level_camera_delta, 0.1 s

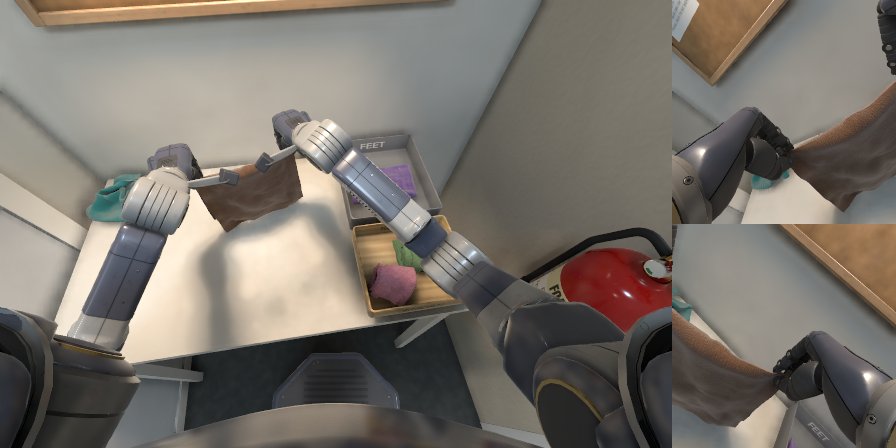R -121 458 506, -21 91 36, -44 -42 79, 0, tips 16 35 124, 23 49 125, 3 49 125, -13 47 122, -28 49 109. L -308 455 409, -15 91 40, 33 43 -84, 1, tips 15 -31 124, 20 -48 125, 4 -46 125, -13 -47 122, -28 -49 110. Base. Head 0 58. Camera 1508, 0 85 53, 100 0 0

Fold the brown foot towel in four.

R500500500t501518494i497489495m501495498r500500500l500501500 L500500500500500500499t501485495i499510495m501504498r500499500 B500500500
